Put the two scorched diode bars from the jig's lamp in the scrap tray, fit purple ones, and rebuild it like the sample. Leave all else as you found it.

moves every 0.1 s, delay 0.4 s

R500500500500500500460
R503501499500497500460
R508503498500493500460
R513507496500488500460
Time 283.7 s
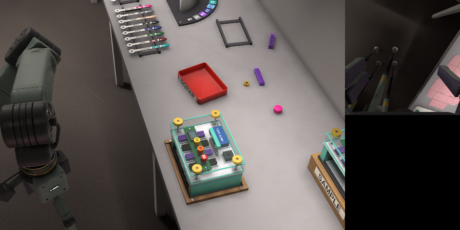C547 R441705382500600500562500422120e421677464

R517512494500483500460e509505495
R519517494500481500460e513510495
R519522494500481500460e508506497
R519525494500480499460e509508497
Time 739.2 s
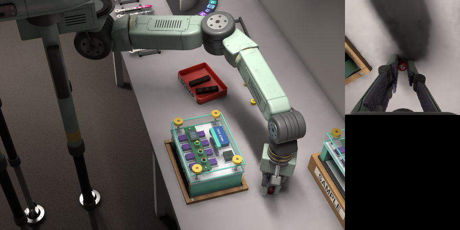C547 R565779446500600500597500475016e531713529

hold
hold
hold
R500494500
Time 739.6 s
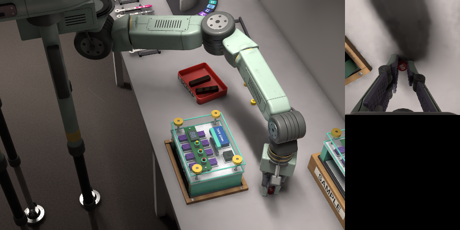C547 R565779446500600500597500475016e531713529

R500485500
R500470500
R499460500
R492452501
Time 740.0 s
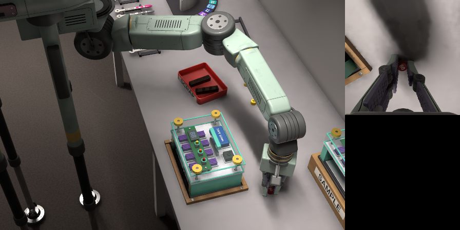C547 R565779446500600500597500475016e531713530

R484453502
R475456504
R467460506
R459469507
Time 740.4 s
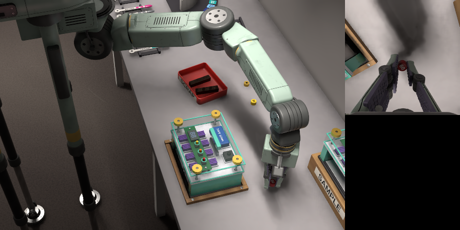C547 R565767446500600499597500475016e530708529

R454477508501500501500
R451487509
R450496509
R450500508
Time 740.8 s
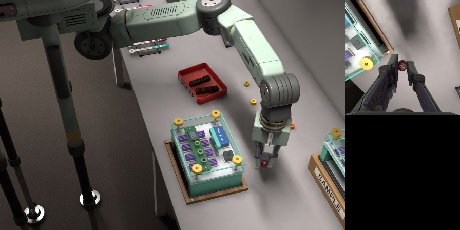C547 R555748447501600499597499475015e528697534

R456501507e503507507
R467501505e505512503
R480501503
R490500502
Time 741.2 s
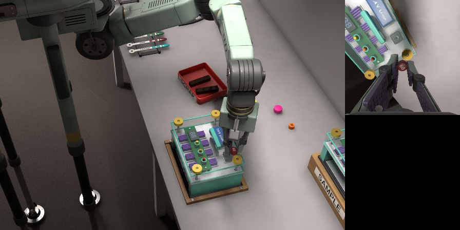C547 R534742451501600500597499474015e526690540

hold
hold
hold
hold
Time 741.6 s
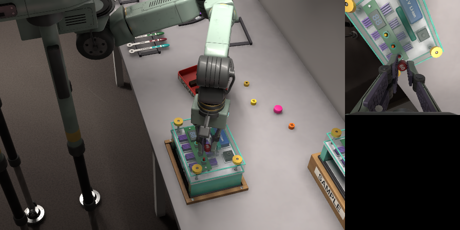C547 R520742453500600500597500475015e527692543

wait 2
R500506500
R500512500
R501516500
R501518500
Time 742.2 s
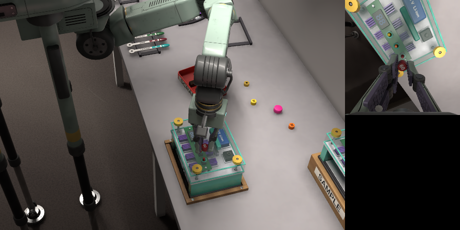C547 R519742453500600500597500475015e527692543

R500516499
R500513500
R500508500
R500505500
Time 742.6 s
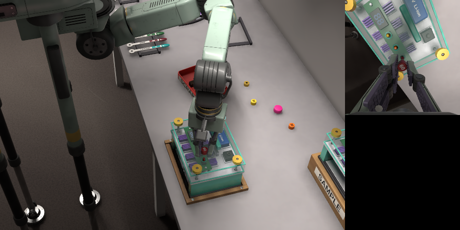C547 R519746453500600500597500475015e528694543

hold
hold
R500504500
R500507500
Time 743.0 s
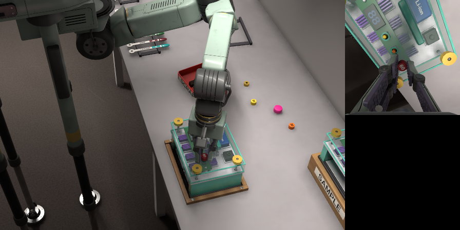C547 R519752453500600500597500475015e528696543

R500509500
R500509500
R500510500
hold
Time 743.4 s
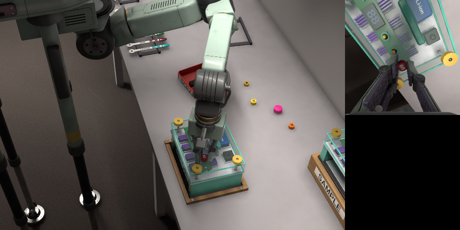C547 R519752453500600500597500475015e529697543

hold
R500507500
R500504500
R500501500
R500499500
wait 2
R500498500500500500513
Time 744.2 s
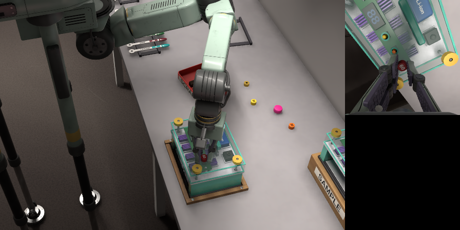C547 R519753453500600500597500475015e529697543

hold
hold
hold
hold
hold
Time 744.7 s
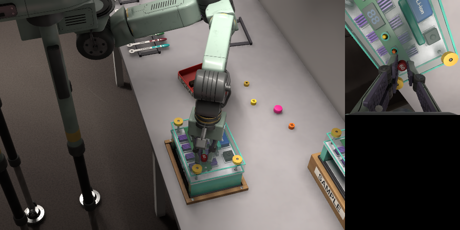C547 R519752453500600500597500475018e529697543

R500497500
R500491500
R502484501
R505479503
R512482509
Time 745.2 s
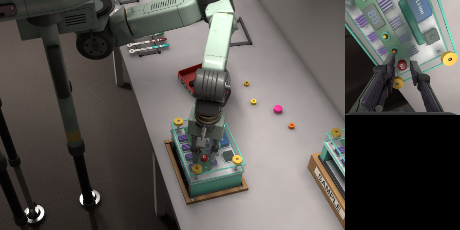C547 R519752453500600500597500475029e529697543

R523490517
R533498524
R540501528
R543503531
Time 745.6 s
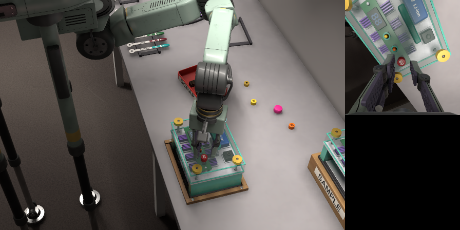C547 R520746454500600500597500475029e528694544

R543506531
R541510530
R541515530
R540519529
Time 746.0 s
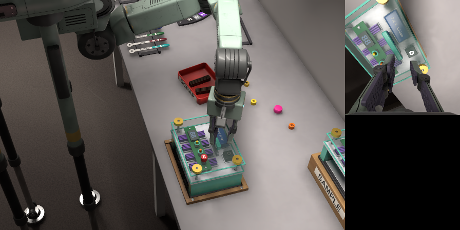C547 R533743463500600500597500475029e527695553

R539523528
R538525527
R537526527
R538526528
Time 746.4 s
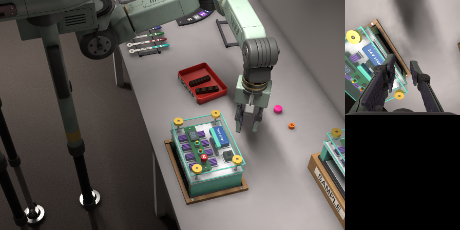C547 R551747476499600500597500475029e527699563

R538525527
R538521526
R537518527
R531513523
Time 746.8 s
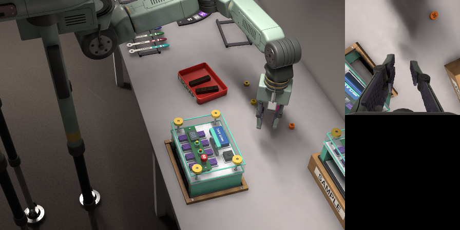C547 R568758488499600500597501475029e527706569

R522509516
R512505508
hold
R501500500
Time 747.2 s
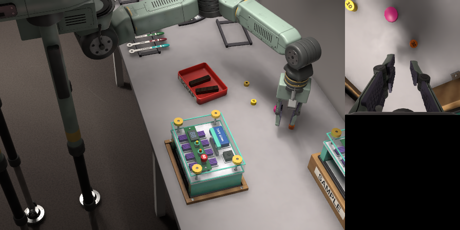C547 R584767500499600500597501475029e528712571

hold
hold
R500506500
R500513500
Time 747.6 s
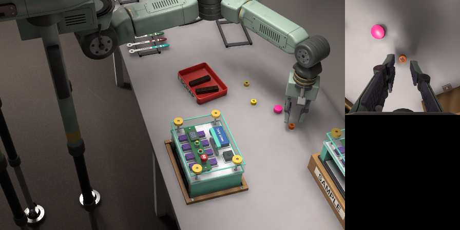C547 R590770505499600500597500475029e528713570

R500518500
R500518500
R500514500
R500509500
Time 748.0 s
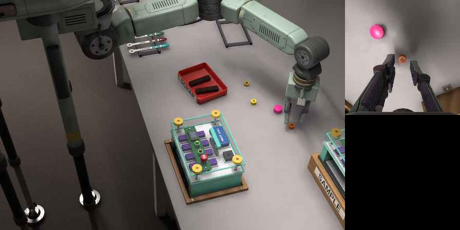C547 R590772505500600500597500475029e528714570

R500504500
hold
R500500500500500500481
hold
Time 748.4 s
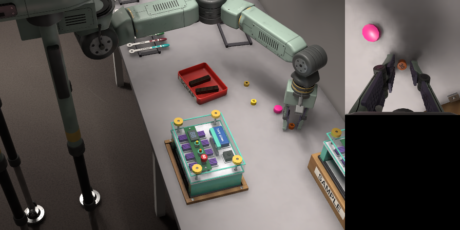C547 R590778505500600500597500475029e529717571

hold
hold
hold
hold
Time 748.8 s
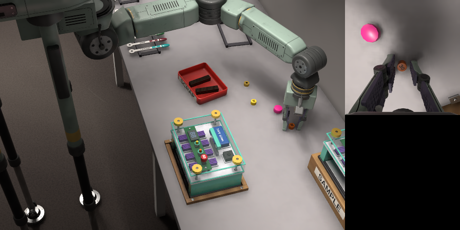C547 R590779505500600500597500475026e529718571

hold
hold
hold
hold
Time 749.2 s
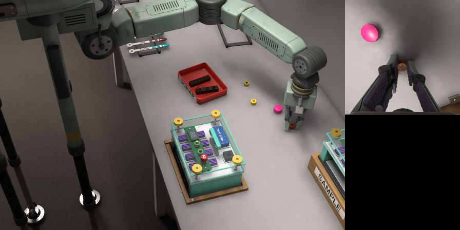C547 R590779505500600500597500475016e529718571

R500493500
R499485500
R495472498
R490462494
R482457489
R476459485
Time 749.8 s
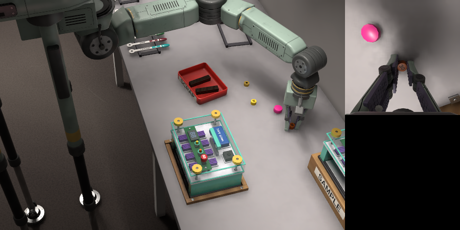C547 R590778505500600500597500475016e529717571

R472462483
R468463480e497483497
R465467479
R463472477
